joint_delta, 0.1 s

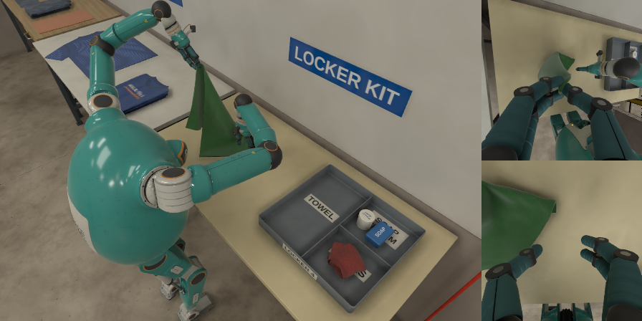R joints 86 28 -67 83 -101 92 -19, 479 -1 902, 1 0 -100, 0 -100 0, 58, tips 0 -38 145, 12 37 146, -12 37 146. L joints 95 88 -49 105 -65 88 -44, 447 255 1208, 29 -35 -89, -7 -94 34, 0, tips 0 6 145, 12 -5 147, -12 -2 147. Torso joints 477. Base. Camera -166 -784 1856, 43 55 -72, 76 -64 -3

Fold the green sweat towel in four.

R500500500500500500500501t500500500i500500500m500500500 L500500500500500500500501t500473483i500522488m500522487 B500500500
